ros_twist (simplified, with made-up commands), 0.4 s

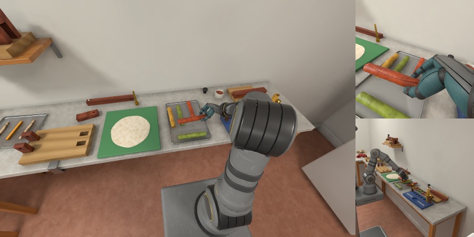R 442 -49 103, 0 59 -81, 100 0 0, 11, tips 12 21 104, 13 54 106, 6 37 57. Base. Head -10 50. Camera 15 145 630, 63 -11 -77, -17 -99 0

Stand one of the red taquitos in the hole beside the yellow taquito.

twist: {linear: {x: -0.001, y: 0.009, z: 0.090}, angular: {x: 0.00, y: 0.00, z: 0.00}}
gripper: {position: 0.000}
thumb: {thumb_x: 0.000, thumb_y: 0.000, thumb_z: 0.000}
index: {index_x: 0.000, index_y: 0.000, index_z: 0.000}
middle: {middle_x: 0.000, middle_y: 0.000, middle_z: 0.000}
cmd_vel: {linear: {x: 0.000, y: 0.000}, angular: {z: 0.000}}
head: {pan: 0.00, tilt: 0.00}
